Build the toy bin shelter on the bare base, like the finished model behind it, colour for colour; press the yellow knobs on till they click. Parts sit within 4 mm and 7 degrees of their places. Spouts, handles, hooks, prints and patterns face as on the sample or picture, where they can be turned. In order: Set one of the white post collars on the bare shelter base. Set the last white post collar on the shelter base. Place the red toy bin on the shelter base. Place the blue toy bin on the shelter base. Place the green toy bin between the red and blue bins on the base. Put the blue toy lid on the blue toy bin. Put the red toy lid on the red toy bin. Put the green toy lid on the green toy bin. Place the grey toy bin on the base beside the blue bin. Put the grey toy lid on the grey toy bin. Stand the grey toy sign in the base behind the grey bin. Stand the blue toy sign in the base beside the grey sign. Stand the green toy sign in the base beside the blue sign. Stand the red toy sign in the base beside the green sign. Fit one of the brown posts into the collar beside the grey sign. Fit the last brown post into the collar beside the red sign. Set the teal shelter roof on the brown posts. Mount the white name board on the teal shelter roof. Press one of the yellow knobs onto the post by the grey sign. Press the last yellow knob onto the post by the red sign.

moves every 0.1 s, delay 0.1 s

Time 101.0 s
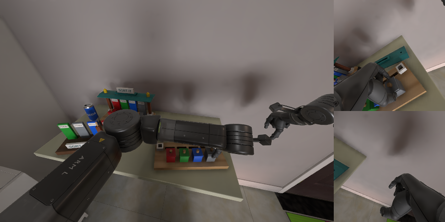C535 R618596340500600500535500594037t515511624i515583626m506543574r490540566l479539559e633552242 L547607324499600500499500400023t515480624i515429625m506455563r490457556l478458551e467559308

L499504499
L499502499
hold
hold
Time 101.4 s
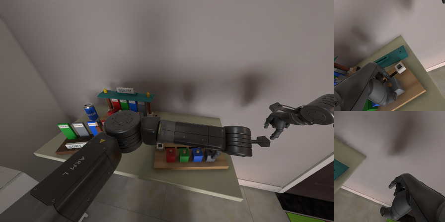C535 R618596340500600500535500594037t515511624i515583626m506543574r490540566l479539559e633552242 L547609324499600500499500400023t515480624i515428625m506455563r490457556l478458551e468560308

L499499499t501493499i501506499
Lt500499500i500501500
L499498499t500501500i500499500
Lt500502500i500499500
Lt500502500i500498500
L499497499t500503500i500498500
L499486499t500506500i500493500m500501504r500501502l500501502
L496475500m500500506r500502506l500501503e499478500
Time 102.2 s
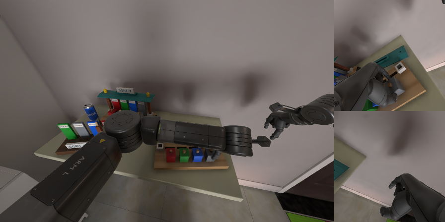C535 R618596340500600500535500594037t515511624i515583626m506543574r490540566l479539559e633552242 L547607324499600500499500400030t515484624i515423625m506455564r490457556l478459552e467559308

L481472502500499500500m500500506r500501505l501503504e485470503
L464477506m500500506l501501505e468476507
L451483508m500501505r500500502e455489509
L445486510499499500500m500501504r500500502l500499503e449495508
